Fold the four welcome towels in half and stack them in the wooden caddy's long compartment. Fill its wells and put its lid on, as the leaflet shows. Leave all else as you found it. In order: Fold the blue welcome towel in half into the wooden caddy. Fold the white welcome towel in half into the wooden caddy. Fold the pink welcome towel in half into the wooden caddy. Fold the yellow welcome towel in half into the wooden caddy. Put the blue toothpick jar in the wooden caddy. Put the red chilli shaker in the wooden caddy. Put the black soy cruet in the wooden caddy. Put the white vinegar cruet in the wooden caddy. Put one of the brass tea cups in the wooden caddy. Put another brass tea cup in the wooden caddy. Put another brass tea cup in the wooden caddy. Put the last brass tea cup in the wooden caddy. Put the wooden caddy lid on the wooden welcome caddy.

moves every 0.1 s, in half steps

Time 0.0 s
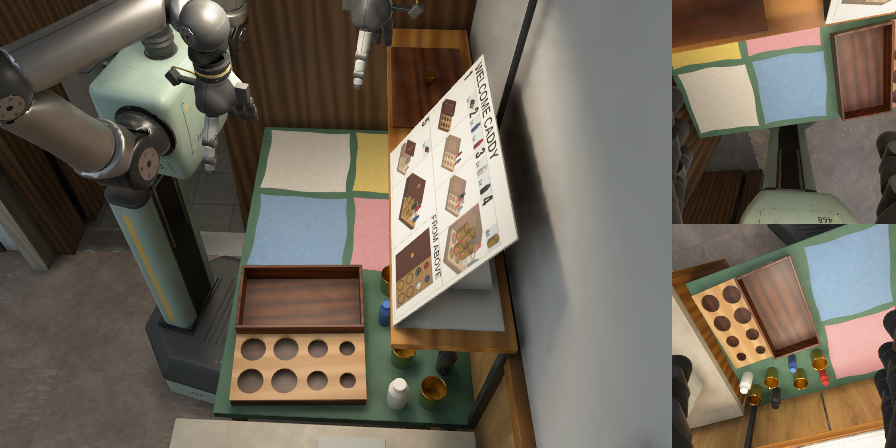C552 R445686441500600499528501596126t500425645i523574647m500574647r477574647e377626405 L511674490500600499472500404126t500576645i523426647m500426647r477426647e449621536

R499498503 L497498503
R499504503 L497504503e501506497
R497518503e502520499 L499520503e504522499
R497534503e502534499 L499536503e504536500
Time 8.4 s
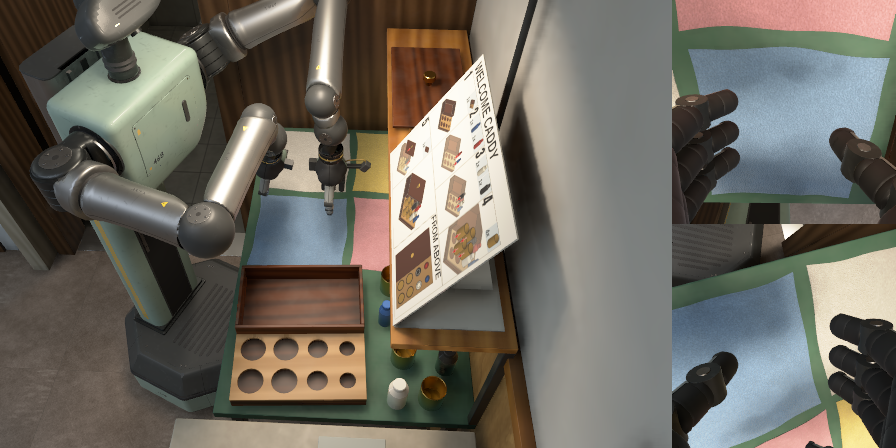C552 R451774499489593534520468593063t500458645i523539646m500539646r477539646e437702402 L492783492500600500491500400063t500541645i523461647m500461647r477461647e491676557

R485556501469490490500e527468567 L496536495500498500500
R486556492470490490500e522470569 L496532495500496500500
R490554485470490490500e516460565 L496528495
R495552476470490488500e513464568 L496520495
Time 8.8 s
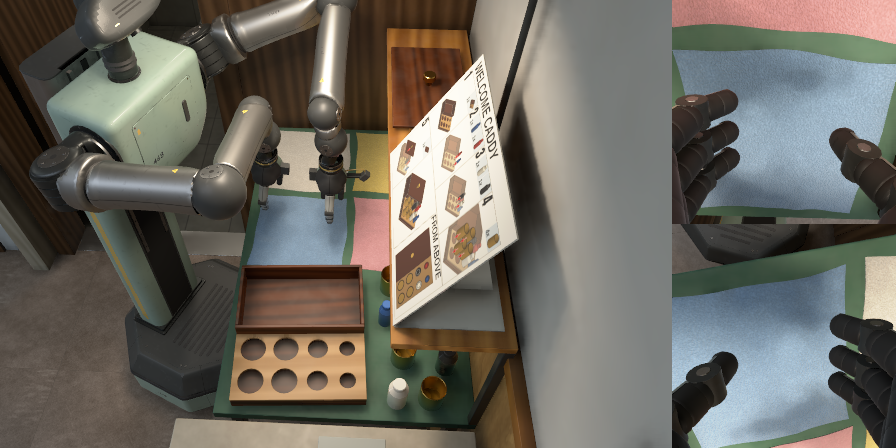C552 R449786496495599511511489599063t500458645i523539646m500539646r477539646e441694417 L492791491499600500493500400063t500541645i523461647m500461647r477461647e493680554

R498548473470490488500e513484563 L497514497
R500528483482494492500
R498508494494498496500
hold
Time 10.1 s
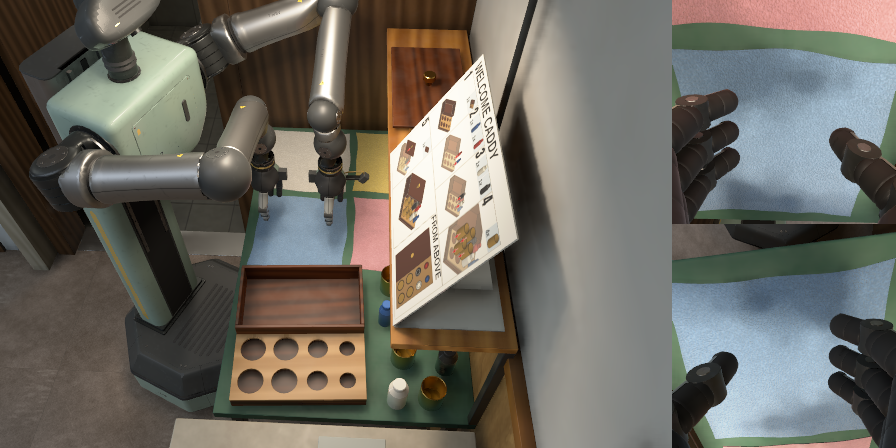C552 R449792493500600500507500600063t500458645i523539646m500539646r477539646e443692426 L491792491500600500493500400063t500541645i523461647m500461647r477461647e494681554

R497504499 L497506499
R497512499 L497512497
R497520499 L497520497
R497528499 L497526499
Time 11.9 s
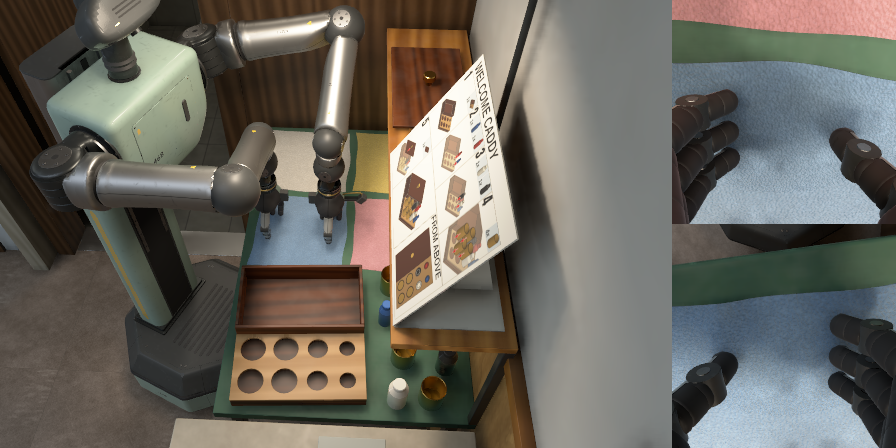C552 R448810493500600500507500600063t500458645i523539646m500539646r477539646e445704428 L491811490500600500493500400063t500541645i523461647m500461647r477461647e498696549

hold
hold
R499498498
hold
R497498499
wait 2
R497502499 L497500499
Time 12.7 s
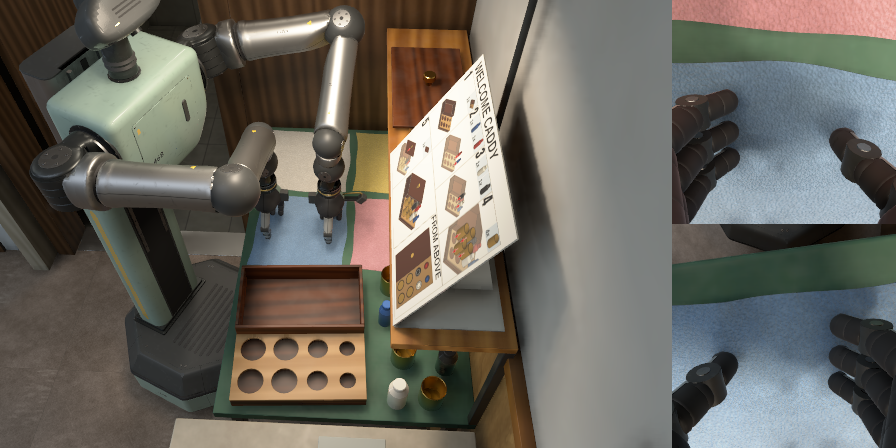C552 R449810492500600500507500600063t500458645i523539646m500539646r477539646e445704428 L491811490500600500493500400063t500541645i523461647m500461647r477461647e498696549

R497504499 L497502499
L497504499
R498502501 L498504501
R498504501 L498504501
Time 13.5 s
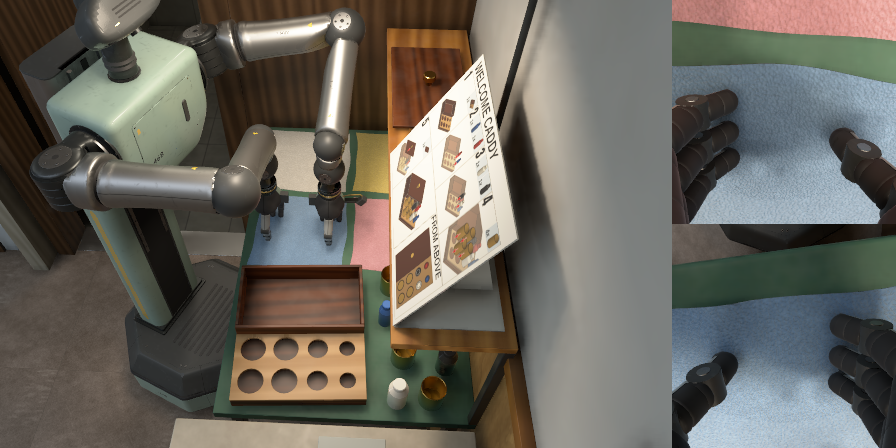C552 R449812492500600500507500600063t500458645i523539646m500539646r477539646e446706428 L491813490500600500494500400063t500541645i523461647m500461647r477461647e498697549

L497502499
hold
hold
R499500498
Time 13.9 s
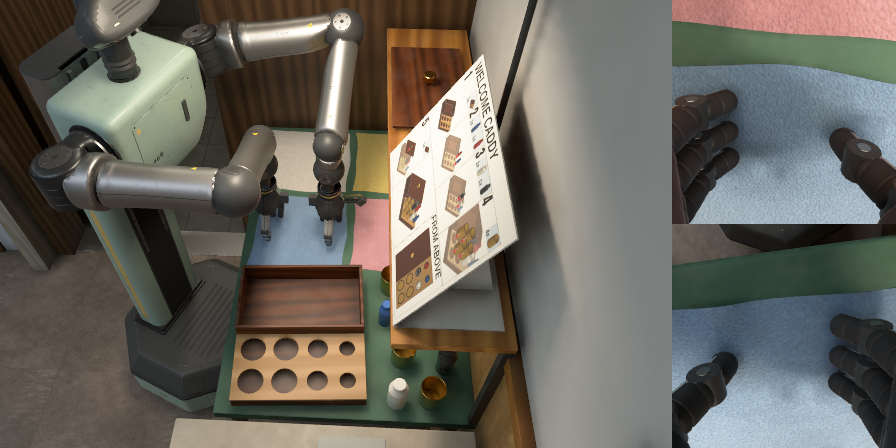C552 R449813492500600500507500600063t500458645i523539646m500539646r477539646e446706428 L491813490500600500493501400063t500541645i523461647m500461647r477461647e498697549

R499502498 L497502499500500500500
R497504499502500499500
R497504499 L498504501500500500500
R497504499
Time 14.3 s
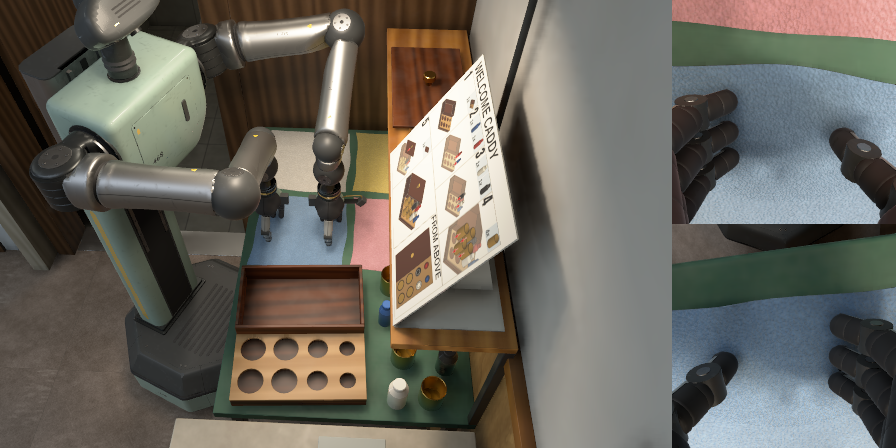C552 R449813492500600501507499600063t500458645i523539646m500539646r477539646e446707427 L491813490500600501494501400063t500541645i523461647m500460647r477460647e498697548

R497506499 L496502501500500500500
R497504499 Li500499500
Rm500501500 L498504501
Rt500501500i500501500r500501500
Lm500499500
Lr500499499
Ri500501501r500501501 L498502501
Rm500501501
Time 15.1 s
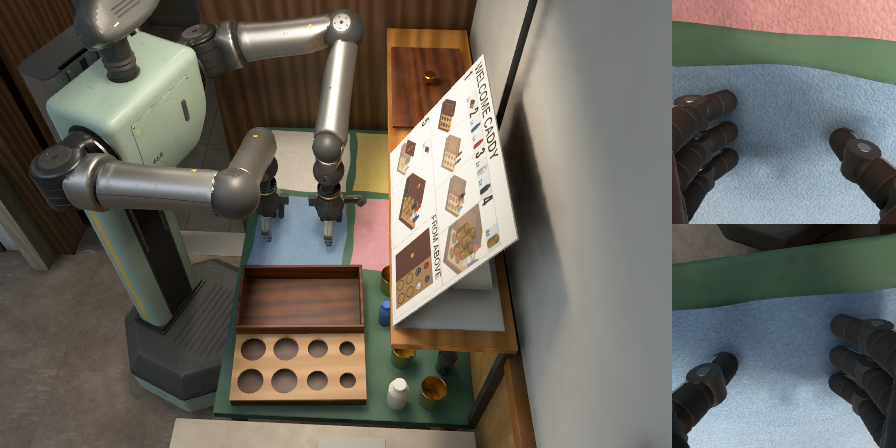C552 R449813492500600501507499600063t500458645i523539646m500539646r477539646e446707427 L491813490500600501494501400063t500541645i523460646m500460647r477460646e498697548

hold
L496504501r500500501
hold
Ri500502500 Lr500501501
hold
Rr500502500
R498504501500500500500t500504500i500497500m500497500r500497500 Lt500496500i500503500m500503500r500504500
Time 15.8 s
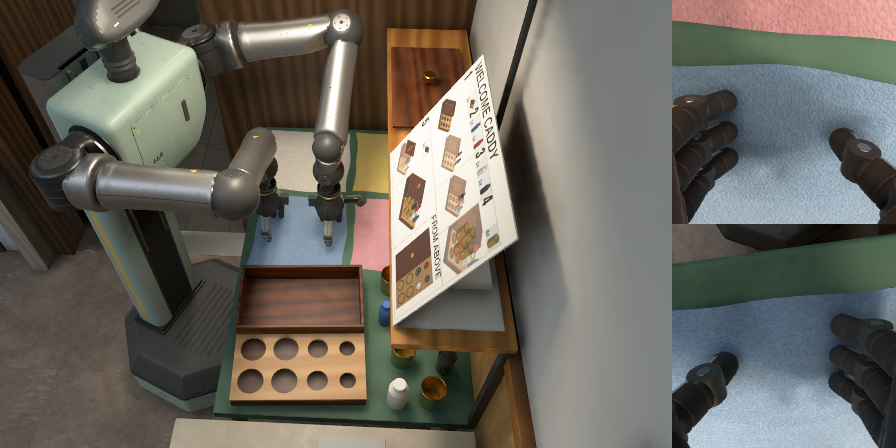C552 R449813492500600501507499600063t500459645i523539647m500539647r477539647e445707427 L491813490501600501493501400063t500541645i523460646m500460647r477460647e498697548

Rt500505500i500495500m500495500r500495500 Lt500495500i500505500m500505500r500505500
R498502501 L498502501
Ri500495500m500495500r500495500 Li500505500m500505500r500505500
R497504497t500505500i500495500m500495500r500495500 L497504499500500500500t500495500i500505500m500505500r500505500
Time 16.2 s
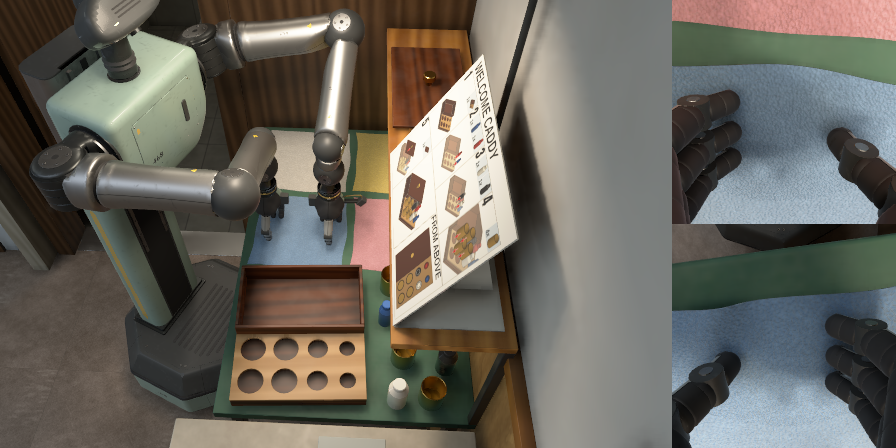C552 R449813493500600502507498600058t500460645i523536647m500537647r477537647e445707427 L491813490500600501494501400059t500539645i523462647m500463647r477462647e498697548

R497504497t500505500i500495500m500495500r500495500 Lt500495500m500505500r500505500
Ri500495500m500494500r500495500 Li500505500m500505500r500505500
Rt500505500i500495500r500495500 L497502499t500495500i500505500m500505500r500505500
Rt500505500i500495500m500494500r500494500 Lt500495500i500505500m500505500r500505500
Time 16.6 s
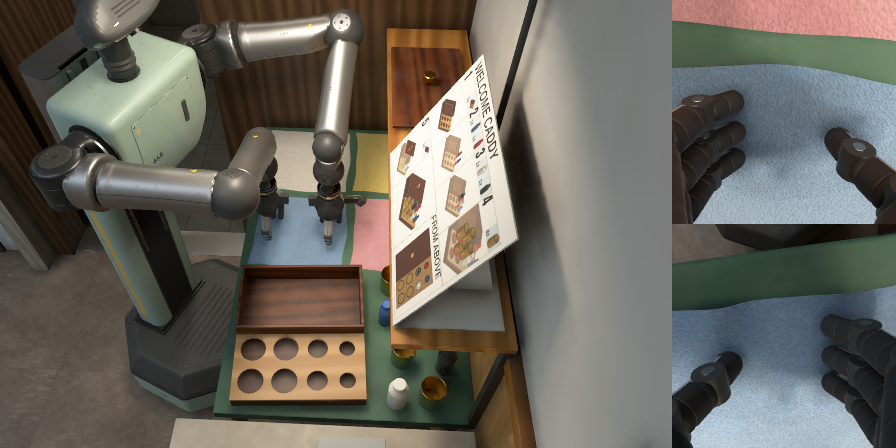C552 R449813493500600502507498600054t500462645i523533647m500534647r477534647e445707427 L491813490500600501493501400053t500538645i523465647m500467647r477466647e498697548

Rt500505500i500494500 Lt500495500i500505500m500505500r500505500
Rt500505500i500494500m500494500r500494500 L498504501t500495500i500505500m500505500r500505500
Rt500505500i500494500m500494500 Lt500495500i500505500m500505500r500505500
R497504497500500500500i500494499m500493499r500494499 Lt500499500i500505500m500505500r500506500
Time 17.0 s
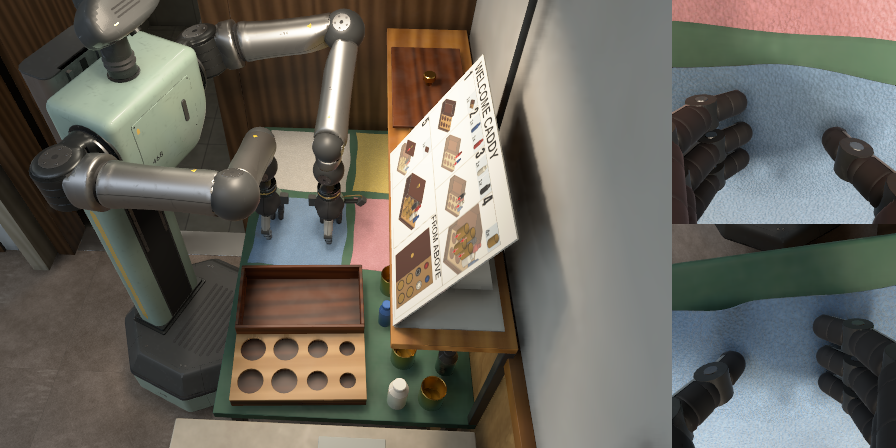C552 R449813493500600502507498600048t500464645i523528647m500530647r477531647e445707427 L491813490500600501493501400047t500536645i523467647m500471647r477468647e498697548

Rt500505499i500494499m500493499r500494499 Li500505500m500506500
Rt500506499i500494499m500493499r500494499 L497502499i500506500m500506500r500506500
Rt500505500i500495500m500494500r500495500 Lm500506500
Rr500495500 L497504499i500506500m500506500r500506500
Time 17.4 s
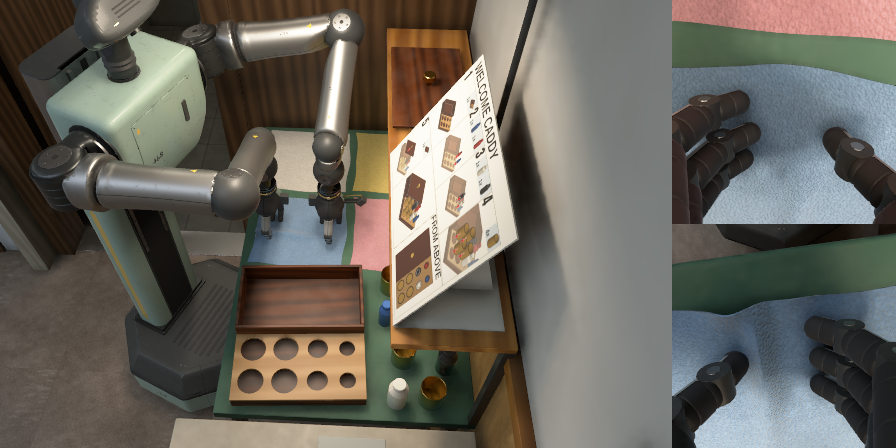C552 R449813493500600502507498600041t500466645i523522646m500525647r477525647e445707427 L491813490500600502494502400042t500537645i523468647m500477647r477471647e498697548

Rt500505500i500496500m500495500r500495500 Lm500506500r500507500
Rt500505500i500495500m500494500r500495500 Li500506499m500506499r500507499
Rt500505500i500495500m500494499r500495500 L497502497i500507499m500506499r500507499
Rt500505500i500495500m500498499r500495500 Lm500506499r500502499
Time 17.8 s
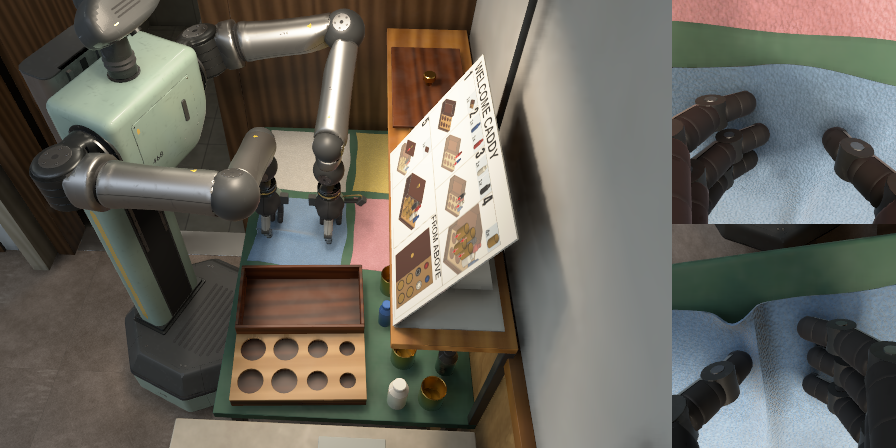C552 R449813493500600502507498600037t500469645i523517647m500523647r477519647e445707427 L491813490500600502493502400035t500536645i523473647m500483646r477476647e498697548

Rt500506500i500495500r500495500 Li500505500m500505500
Ri500495500r500495500 L497502499i500505500m500504500
Rt500506500i500494500r500495500 L497504499t500501500i500505500m500504500
Rr500495500 Lm500504500
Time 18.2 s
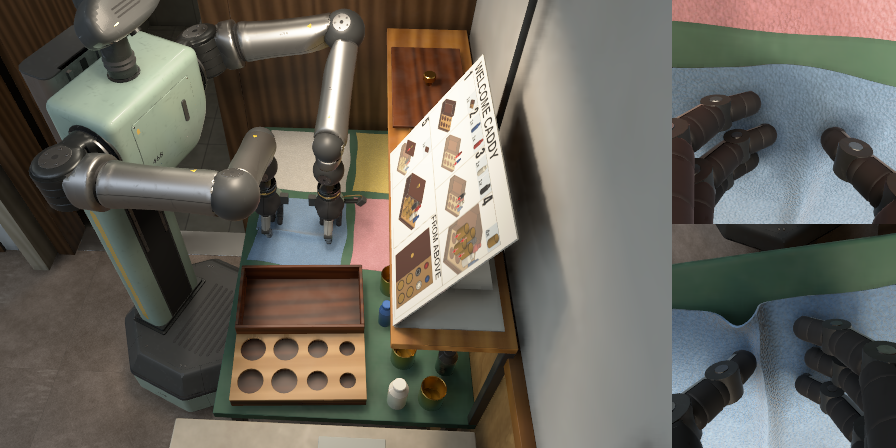C552 R449813493500600502507498600032t500472645i523515647m500522646r477514647e445707427 L491813490501600501494501400030t500535645i523476647m500488646r477475646e498697548

Rt500506499i500498499r500495500 Li500501500m500504500
Rt500506499r500495500 Lm500504500
Rt500506499r500495500 Lm500504500
Rr500495500 Lm500505500
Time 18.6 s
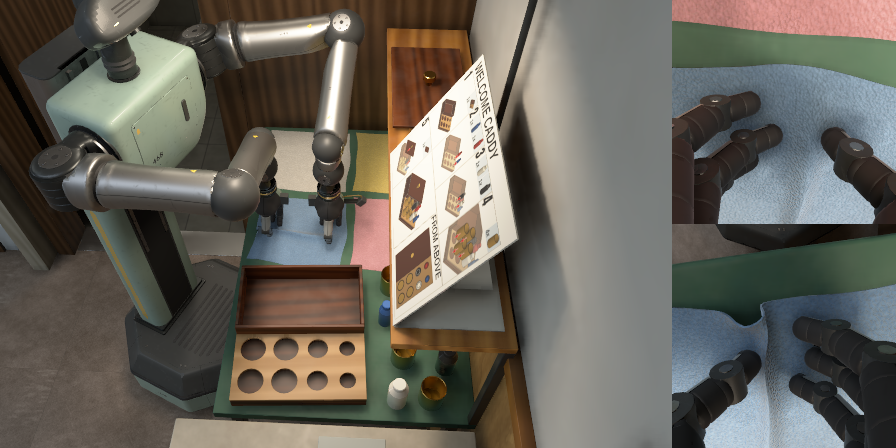C552 R449813493500600502507498600028t500476645i523515647m500522646r477509647e445707427 L491813490501600501494502400026t500535645i523475647m500492647r477475646e498697548

R497504499t500505500i500499500r500494500 Lm500505500
Rt500505500r500497500 Lm500505500
Rt500505500r500500499 Lt500494499i500503499m500503498r500503499
Rt500505500 L497504497t500485497i500507498m500506497r500507498
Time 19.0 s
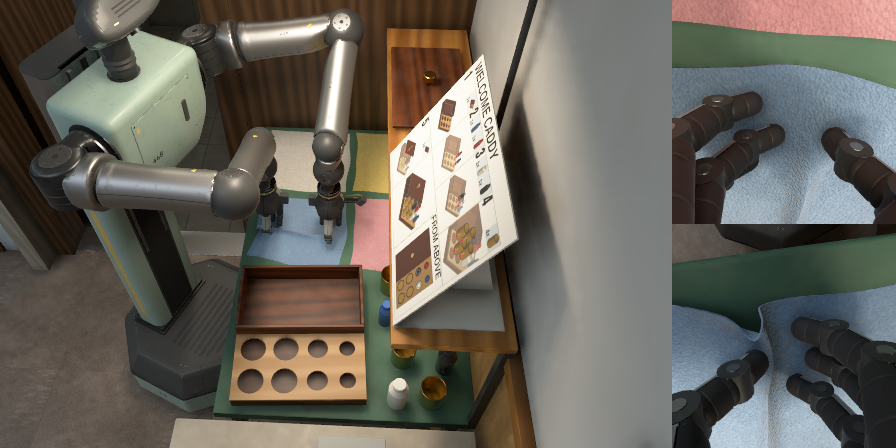C552 R449813493501600502507498600024t500481645i523514647m500522646r477508647e445707426 L491813490501600501494502400024t500535645i523477646m500493646r477476646e498697548

Rt500505500 Lt500478494i500511497m500510495r500511497
Rt500505500 Lt500478494i500511497m500510496r500510498
Rt500505500 Lt500483495i500511497m500509497r500509498
Rt500505500r500501501 Lt500489497i500510498m500508498r500508499
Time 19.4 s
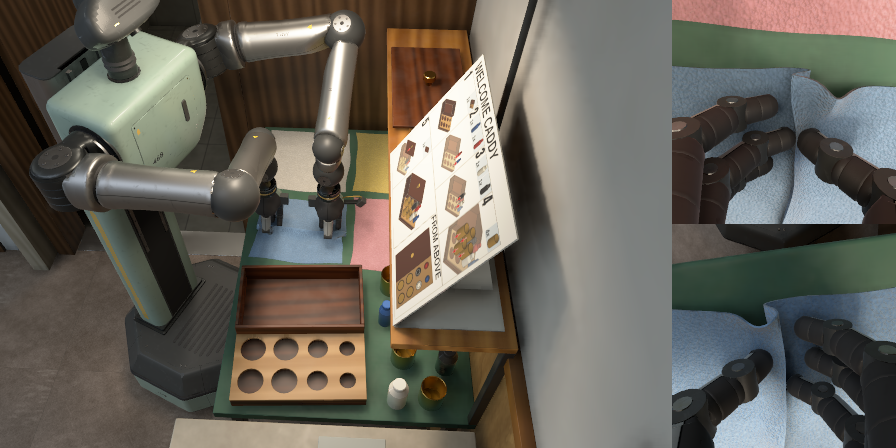C552 R449813492500600502507498600021t500483645i523516647m500522646r477508646e445707426 L491813490500600501493501400000t500518641i523488643m500500644r477487644e498698548

Rt500506499 Lt500489497i500507499m500509498r500507499
Rt500506499 L498498501t500489497i500505500m500511497
Rt500506499 Lt500480492i500508498m500515494r500508498
R497502503t500506500 Lt500475487i500510496m500517491r500510496
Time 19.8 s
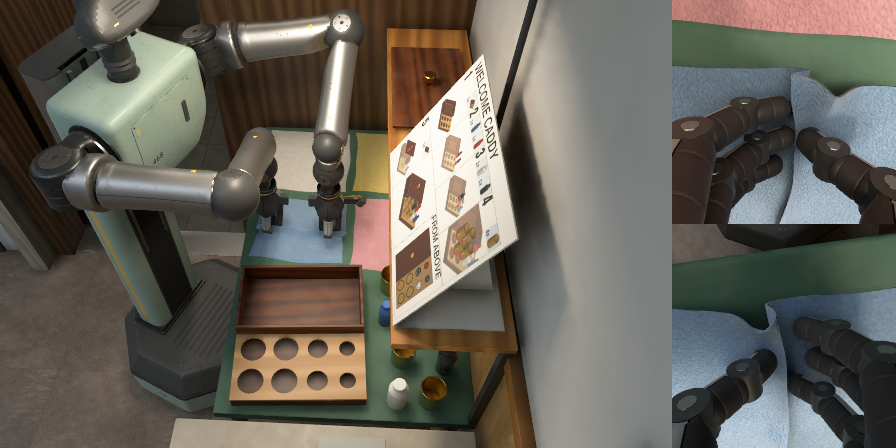C552 R449813492500600501507499600018t500486645i523515647m500522646r477508647e445707427 L491813490500600501493501400000t500517642i523496642m500500646r477495642e498698548

Rt500506500 Lt500473486i500510496r500510497
R498500501t500505500 Lm500518491
Rt500507499 Li500504499r500504499
Rt500507499 Lt500474486
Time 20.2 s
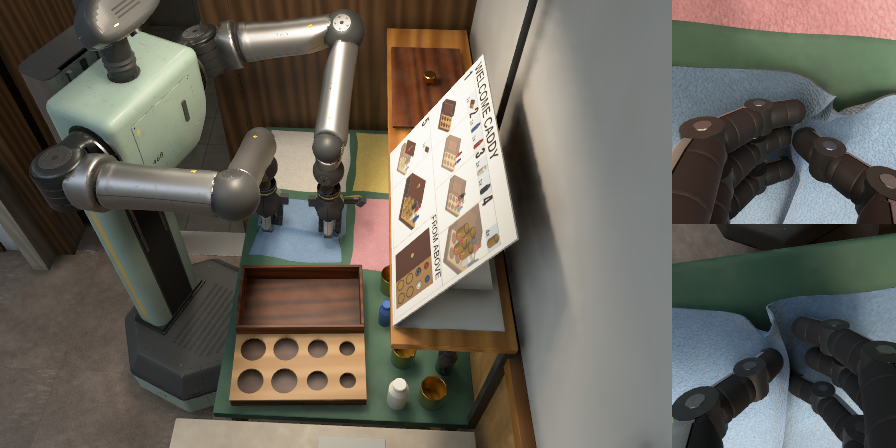C552 R449813492500600502507498600013t500491645i523514647m500522646r477508647e445707427 L491813490500600501493501400000t500515642i523504639m500498646r477502640e498698548

Li500502500r500502499
Rt500506500 Lm500520490r500502499
Rt500505498i500497499m500498500r500497499
Rt500516491i500490497m500491498r500490496 Lt500475486i500501500r500503500
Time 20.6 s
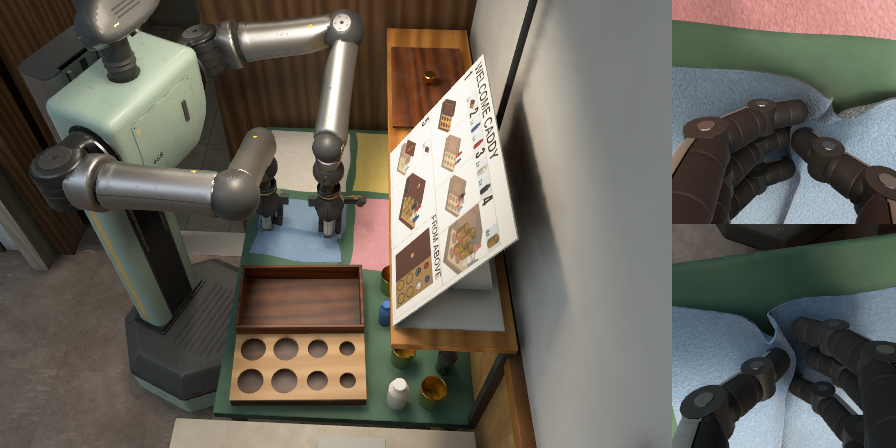C552 R449813492500600502507498600008t500496645i523513646m500521646r477508647e445707427 L491813490500600501493501400000t500514642i523505639m500498646r477503640e498698548

Rt500526482i500483493m500484495r500483492 L499500503
Rt500529477i500482492m500482493r500481490 Li500501500r500503499
R497502499t500526480m500483494r500483492 L499502503t500475486
Rt500525481i500493497 Li500501500r500503498
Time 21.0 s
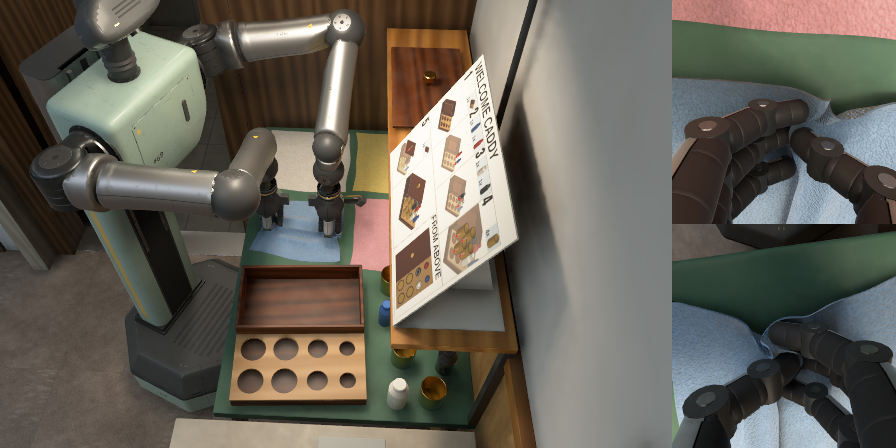C552 R449813492500600502507498600001t500501641i523499641m500520646r477502645e445707427 L491813490500600501493501400000t500513642i523506639m500497647r477503641e498697548

Rr500486493
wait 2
R494496500 L499496503i500501499
R494490500 L499492503
R494482500 L500484500t500475486
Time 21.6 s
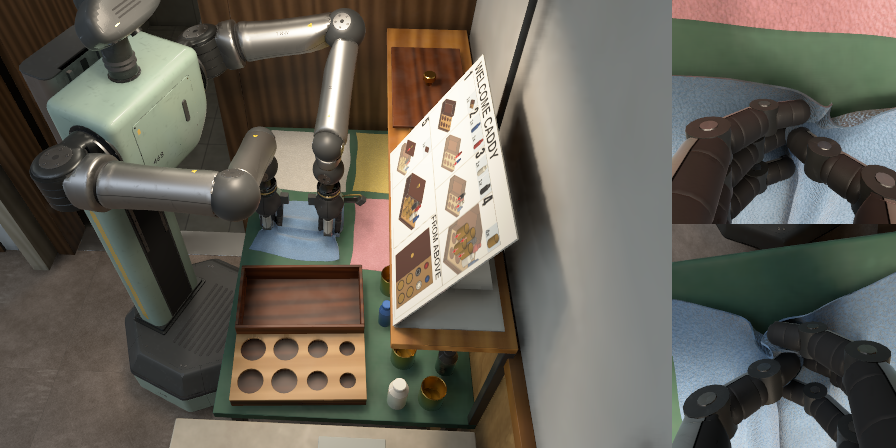C552 R449812492500600502507498600001t500502641i523499641m500520646r477502645e445706426 L491812490500600501493501400000t500511641i523507639m500496648r477502641e498697548

R494476500t500524482 L499476498i500501500r500504498
R494470500 L501470497r500505498
R494468500 L502468499
R494466500 L502466499m500524487r500507497
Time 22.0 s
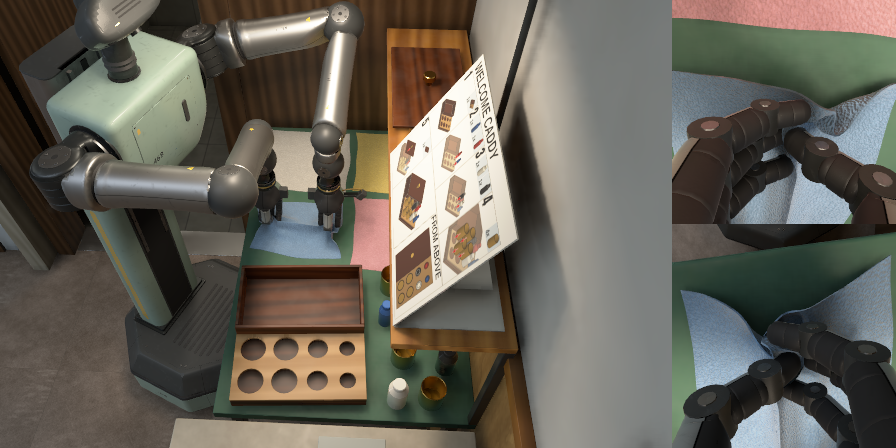C552 R449806493501600502507498600001t500502641i523499641m500521646r477502645e445703425 L491806490500600501493501400000t500509641i523507639m500495649r477501642e498694550

R494466500498500501500 L502466499i500501500
R494466500 L503466497
R492468501 L502468499
R494466500 L502466499
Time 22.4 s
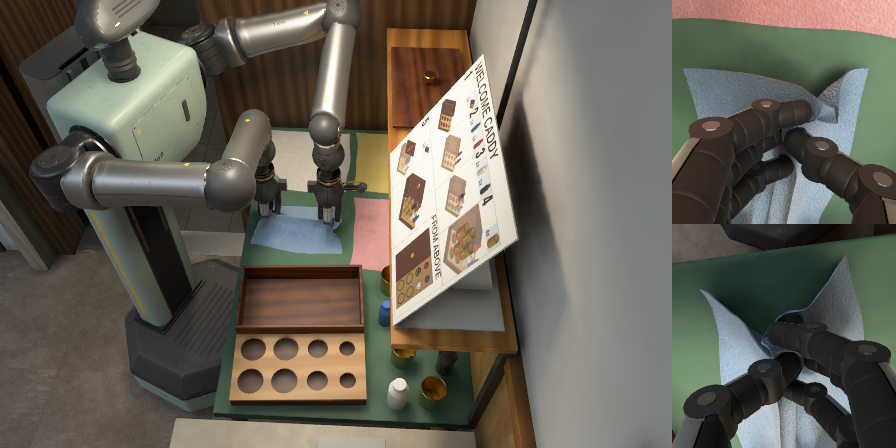C552 R449799492500600501507499600001t500502641i523499641m500521646r477502645e444699425 L491799490500600501493501400000t500509641i523508639m500495649r477501642e497690552

R494464500 L504466499i500501499
R492466501e494474496 L504466499
R492466501e492462501 L504466499
R492466501e488448509 L502466499
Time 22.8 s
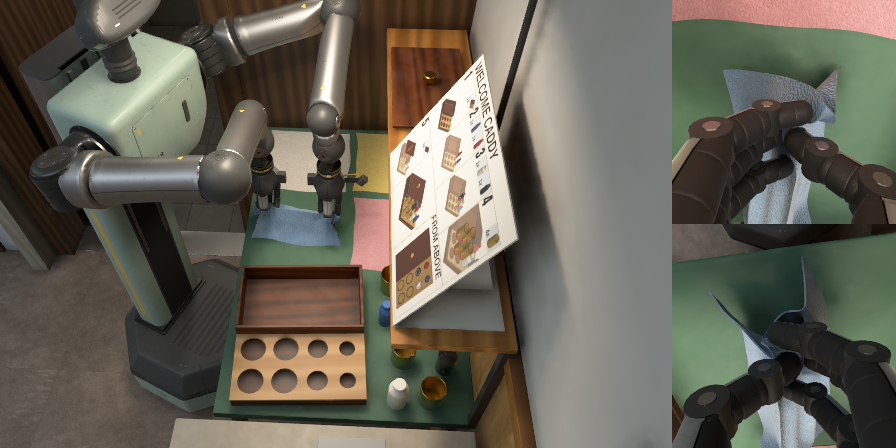C552 R449792493501600501507499600001t500502641i523499641m500521646r477502645e443692425 L491792490500600501493501400000t500509641i523508639m500495649r477501642e495686554

R492466501 L504466499
R490466502498498501500 L504466499
R492466501i500496498 L503466497499500498500
R492470501 L503470497e493480505
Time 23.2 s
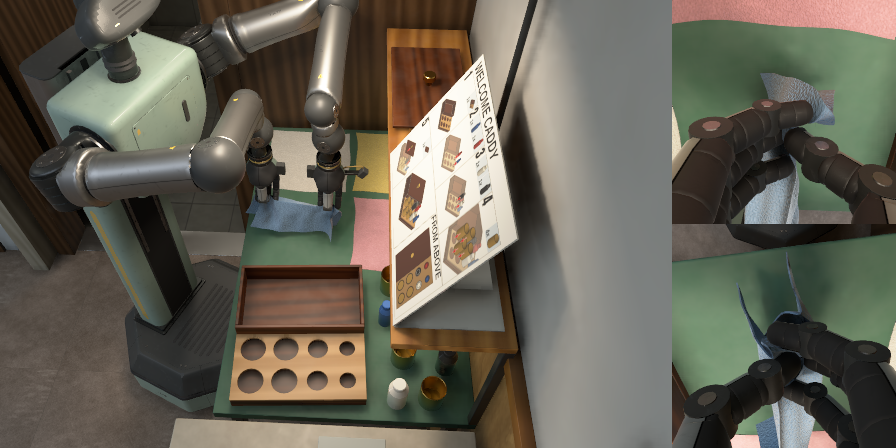C552 R449785493501600500507500600001t500502641i523499641m500521646r477502645e441685425 L491786490500600501493501400000t500509641i523508639m500495649r477501642e494683555

R489474500 L504474499e493480505
R490480502m500481493 L504478499
R492486501 L504484499
R492490501
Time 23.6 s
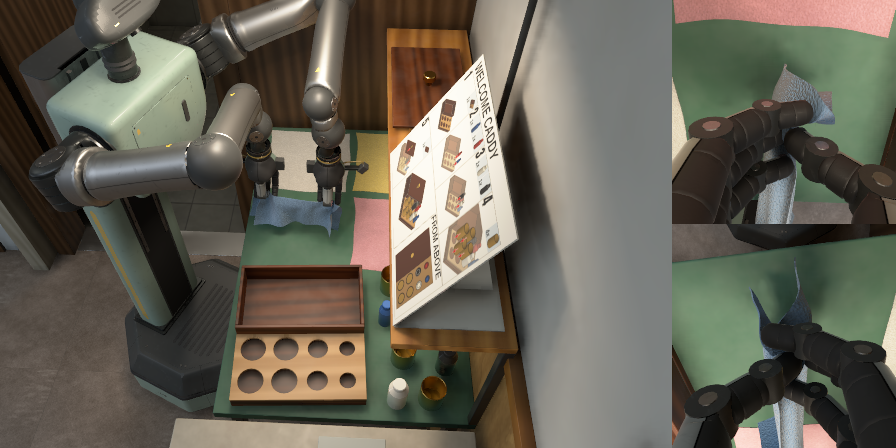C552 R448782493501600500507500600001t500503641i523495639m500521646r477502645e440683425 L491782490500600501493501400000t500509641i523508639m500495649r477501642e493679556

hold
hold
hold
hold
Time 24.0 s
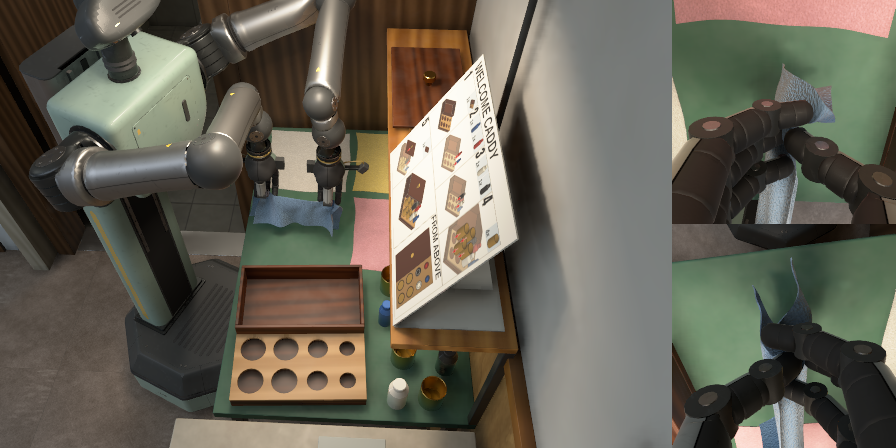C552 R448782493500600500507500600001t500503641i523495639m500521646r477502645e440682425 L491782490500600501493501400000t500509641i523508639m500495649r477501642e493679556

hold
hold
hold
hold
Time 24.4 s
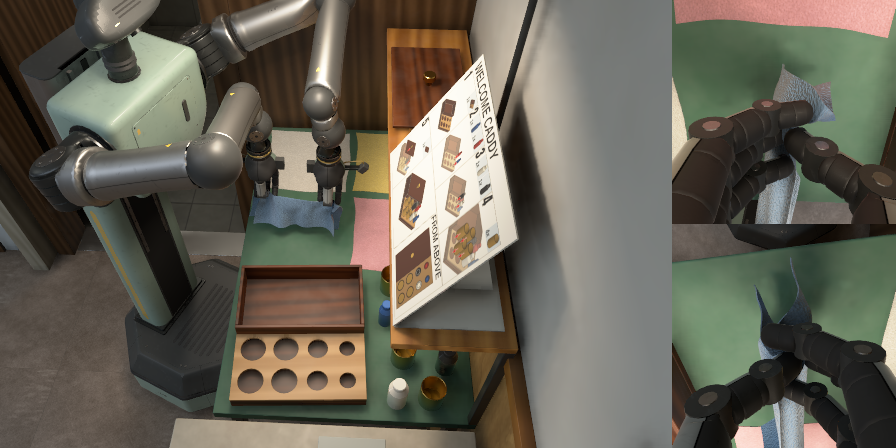C552 R448782493500600500507500600001t500503641i523495639m500521646r477502645e440682425 L491782490500600501493501400000t500509641i523508639m500495649r477501642e493679556

hold
hold
hold
hold
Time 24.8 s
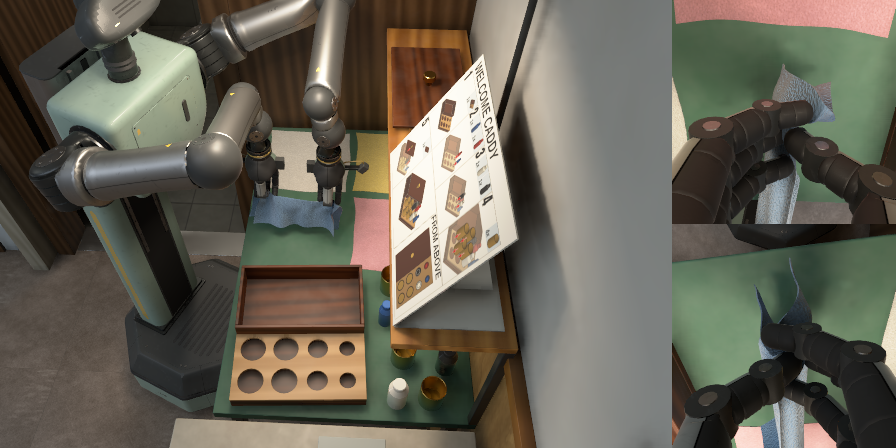C552 R448782493500600500507500600001t500503641i523495639m500521646r477502645e440682425 L491782490500600501493501400000t500509641i523508639m500495649r477501642e493679556

hold
hold
hold
hold
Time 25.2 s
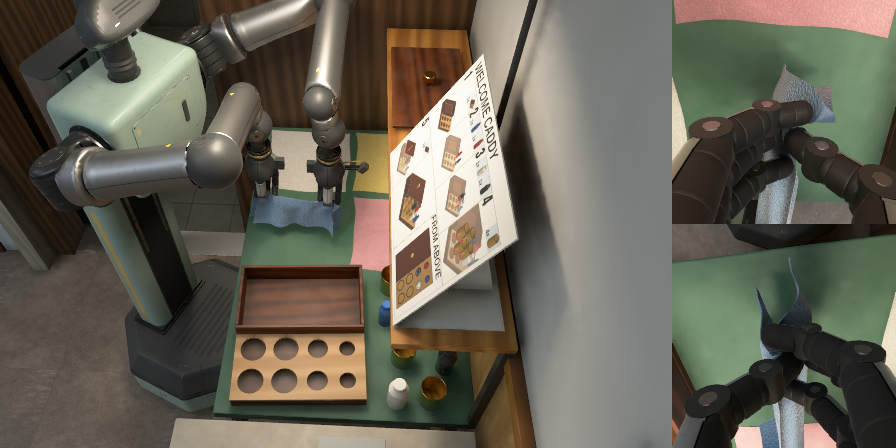C552 R448782493500600500507500600001t500503641i523495639m500521646r477502645e440682425 L491782490500600501493501400000t500509641i523508639m500495649r477501642e493679556

hold
hold
hold
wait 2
R493498494 L506496493
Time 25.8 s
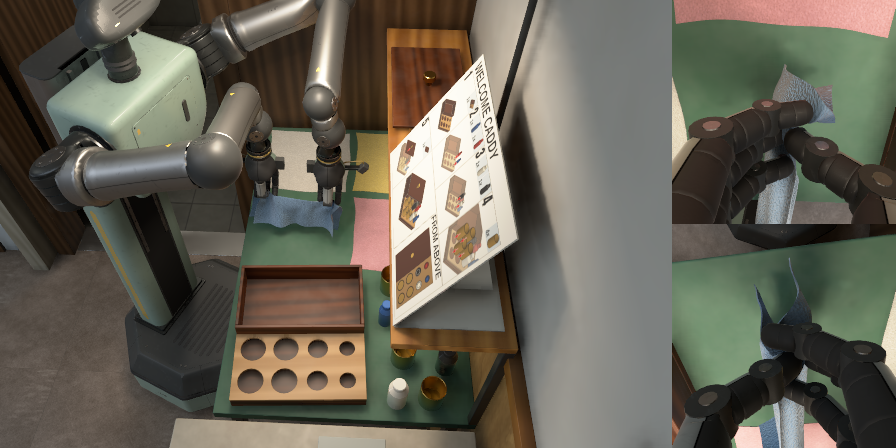C552 R448782493500600500507500600001t500503641i523495639m500521646r477502645e440682425 L491782490500600501493501400000t500509641i523508639m500495649r477501642e493679556

R496498489 L507496489499498498500
R496498482501498502500 L508498482
R498498477 L508498476499496498500
R499498470 L508496471
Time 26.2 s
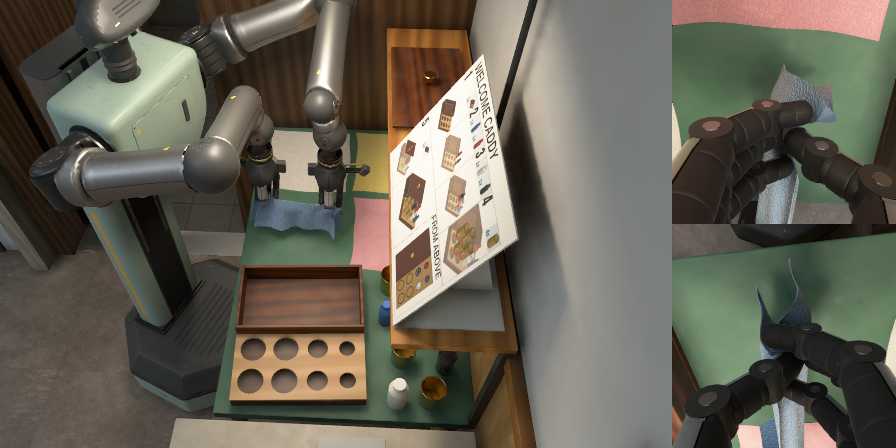C552 R449782489500600500506500600001t500503641i523495639m500521646r477502645e439682421 L492782487500600501494501400000t500509641i523508639m500495649r477501642e493679553

R501498468500498500500 L510496469499496498500
R500500466500496500500 L508496469
R500498466 L508496469500496500500
R500498466500498500500 L507496467
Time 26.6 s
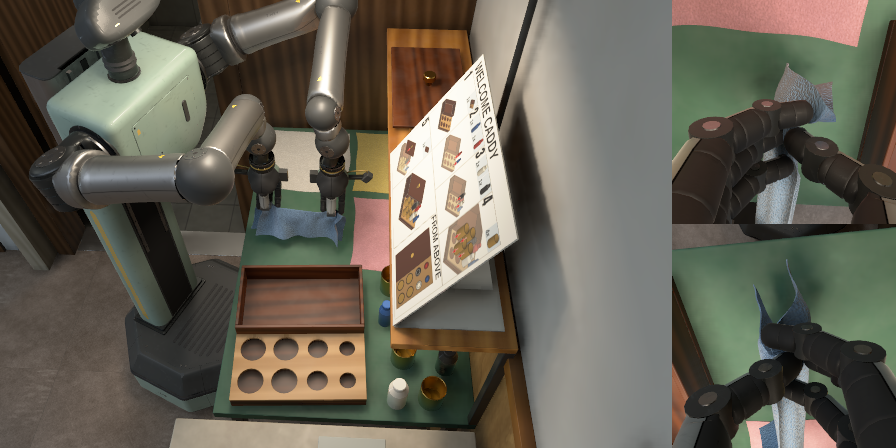C552 R451782482500600500504500600001t500503641i523495639m500521646r477502645e437682415 L493782481499600501495501400000t500509641i523508639m500495649r477501642e493680548

R502498465500498500500 L507498467499496498500
R500498466500498500500 L505498468
R499498464500498500500 L504498466499496498500
R499498464500496500500 L504496466
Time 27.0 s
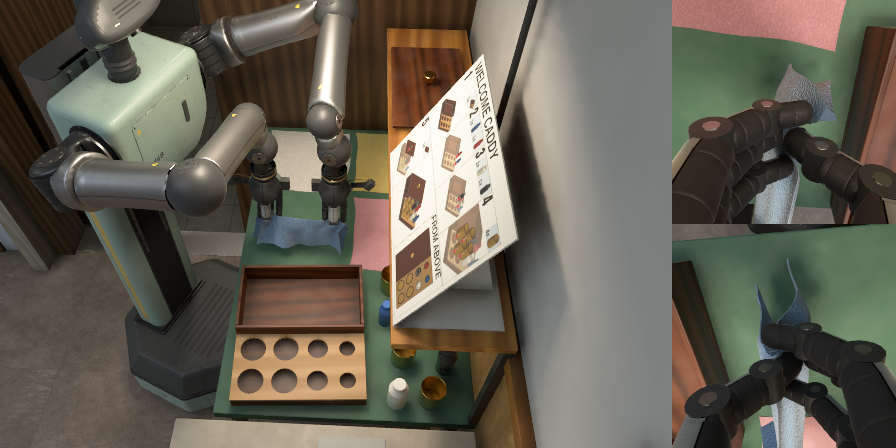C552 R452782475500600500503500600001t500503641i523495639m500521646r477502645e434682408 L494782474500600501498501400000t500509641i523508639m500495649r477501642e493680541

R500498466e484496470 L504498466499496498500
R500498466500498500500e482494470 L504498466499496498500
R497498465500498500500m500480493e482496470 L503498467500496500500
R497498465500498500500e482500470 L503498467500496500500
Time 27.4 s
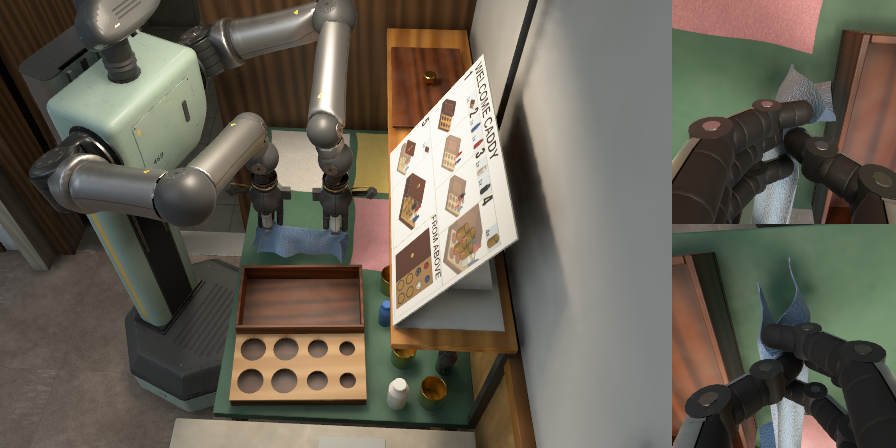C552 R453782467500600501501499600001t500503641i523495639m500521646r477502645e431681402 L495781467500600501500501400000t500509641i523508639m500495649r477501642e493681535

R498498467500498500500e482500470 L503498467
R497500465e482500470 L503500467499498498500
R496500465 L502500465
R496502465 L500500466
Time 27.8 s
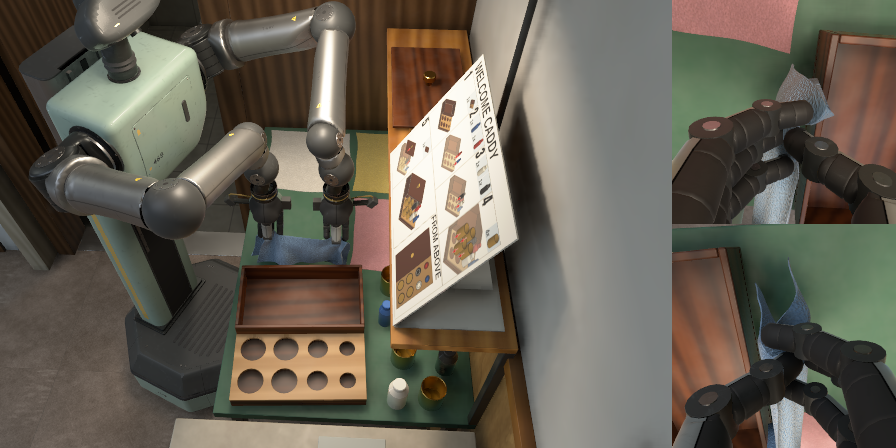C552 R454782460500600501500499600000t500503641i523495639m500521646r477502645e427681397 L496782460500600500501500400000t500509641i523508639m500495649r477501642e491681528

R496502465 L500502466
R495504463 L501502463
R495504463 L499504464
R494504466 L500504466
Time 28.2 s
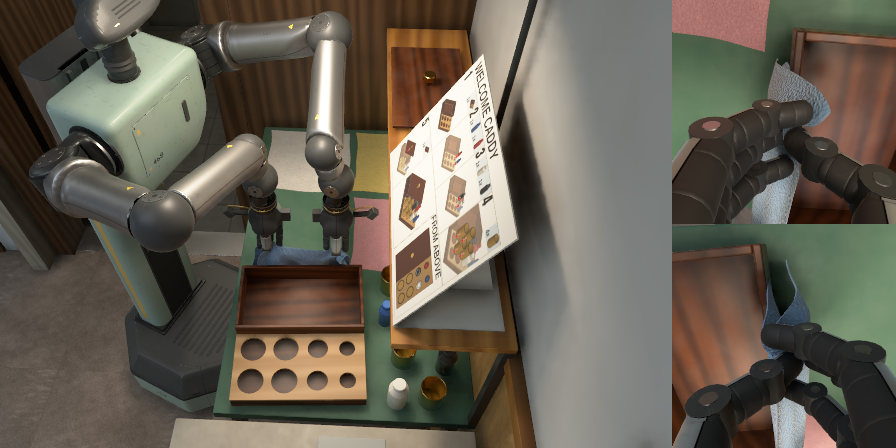C552 R454783452500600501500499600000t500503641i523495639m500521646r477502645e423682391 L496782452500600501501501400000t500509641i523508639m500494649r477501642e490683520

R494506468 L501506468
R495510470 L501508468
R495512470500500500500 L501512470
R495514470 L502514471
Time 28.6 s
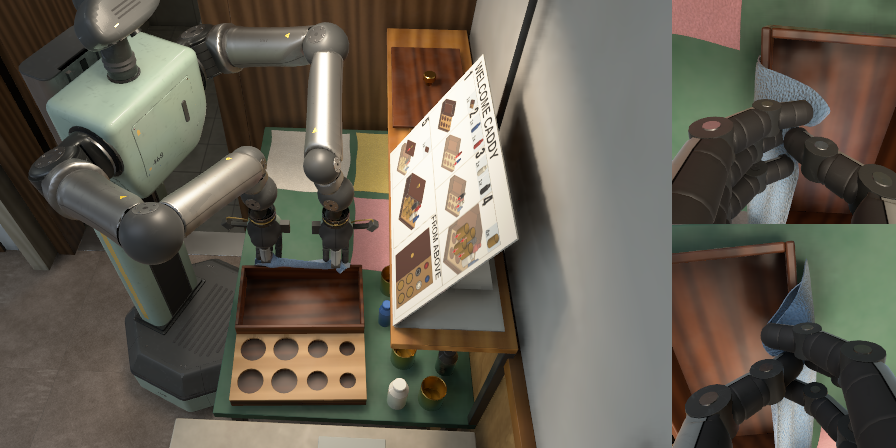C552 R454785445500600501499499600000t500503641i523495639m500521646r477502645e420684386 L496785445500600500501500400000t500509641i523508639m500494649r477501642e488685513

R495518470 L500518472
R496520474 L500520472
R497522475e491510486 L501522474
R495522476 L502522478
